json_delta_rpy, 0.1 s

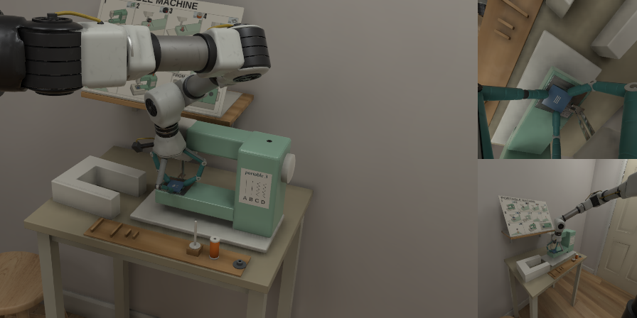R 517 -396 869, 16 -12 -98, 91 -36 19, 42, tips 0 -24 166, 25 13 168, -26 13 168. Base. Camera -945 -427 1757, 88 -8 -47, -6 -100 6

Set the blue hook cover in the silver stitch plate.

{"arm": {"grip": 0.27, "thumb": {"thumb_x": 0.0, "thumb_y": -3.4, "thumb_z": 1.4}, "index": {"index_x": 2.9, "index_y": 1.3, "index_z": 2.1}, "middle": {"middle_x": -2.1, "middle_y": 1.3, "middle_z": 2.3}}}
